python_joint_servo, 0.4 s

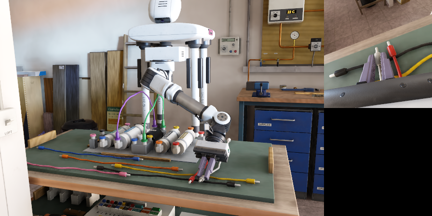R joints -8 98 -119 72 -130 70 107, 894 355 38, 79 -14 -60, -18 -98 0, 13. Torso joints 672. Base. Camera 1785 527 429, -93 -32 -18, -32 95 -2
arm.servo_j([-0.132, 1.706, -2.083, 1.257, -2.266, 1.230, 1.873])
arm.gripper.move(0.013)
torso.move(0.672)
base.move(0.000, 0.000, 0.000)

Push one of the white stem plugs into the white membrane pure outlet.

arm.servo_j([0.004, 1.815, -1.945, 1.307, -1.950, 1.265, 1.679])
arm.gripper.move(0.000)
